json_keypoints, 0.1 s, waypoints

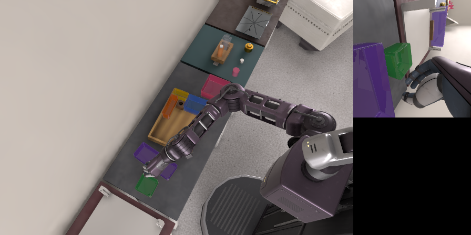R 505 174 85, 68 7 -73, -20 98 -8, 14, tips 13 26 104, 20 53 105, 5 53 105, -8 34 56, -18 33 50. Base. Camera 241 365 1143, 25 -37 -90, -83 -56 0
{"arm": {"points": [423.2, 164.9, 172.6, 507.9, 157.2, 86.2, 501.2, 190.6, 83.4], "thumb": [12.6, 26.0, 104.3], "index": [19.7, 53.0, 105.5], "middle": [5.3, 52.7, 104.8], "ring": [-8.1, 33.5, 55.6], "little": [-17.7, 33.2, 49.8]}, "base": [0.0, 0.0, 0.000]}

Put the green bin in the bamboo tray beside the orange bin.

{"arm": {"points": [392.8, 236.0, 164.3, 477.3, 228.7, 77.8, 470.6, 261.9, 75.0], "thumb": [11.8, 25.8, 104.5], "index": [19.7, 53.4, 105.5], "middle": [5.3, 52.8, 104.8], "ring": [-8.1, 33.9, 55.3], "little": [-17.2, 33.3, 49.2]}, "base": [0.0, -0.3, 0.000]}
